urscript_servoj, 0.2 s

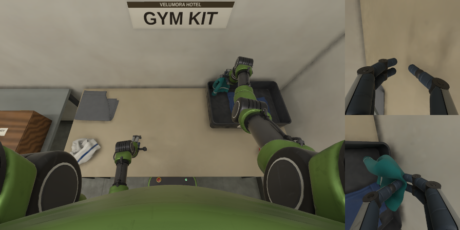R joints 15 41 42 1 -80 -15, 775 -376 237, 69 0 -73, 73 0 69, 0, tips 0 -8 144, 12 9 146, -12 8 145. L joints 6 -25 96 3 -70 -11, 367 226 72, 67 -7 -74, -74 1 -67, 24, tips 0 21 145, 12 -20 146, -12 -20 146. Torso joints 844. Base. Head 0 64. Camera 96 -1 1028, 44 0 -90, 0 -100 0
servoj([0.2567, 0.7208, 0.7265, 0.0166, -1.3904, -0.2613]) # right
rq_move(255) # right
set_thumb([0.000, -0.008, 0.144]) # right
set_index([0.012, 0.009, 0.146]) # right
set_middle([-0.012, 0.008, 0.145]) # right
servoj([0.1131, -0.4322, 1.6808, 0.0586, -1.2188, -0.1838]) # left
rq_move(206) # left
set_thumb([0.000, 0.021, 0.145]) # left
set_index([0.012, -0.020, 0.146]) # left
set_middle([-0.012, -0.020, 0.146]) # left
set_torso([0.844])
set_base([0.000, 0.000, 0.0000])
set_head([-0.0013, 1.1165])

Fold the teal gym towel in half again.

servoj([0.2483, 0.7222, 0.7093, 0.0145, -1.3740, -0.2551]) # right
set_thumb([0.000, 0.020, 0.126]) # right
set_index([0.012, -0.013, 0.134]) # right
set_middle([-0.012, -0.015, 0.133]) # right
rq_move(207) # left
set_thumb([0.000, 0.022, 0.145]) # left
set_index([0.012, -0.020, 0.147]) # left
set_middle([-0.012, -0.021, 0.146]) # left
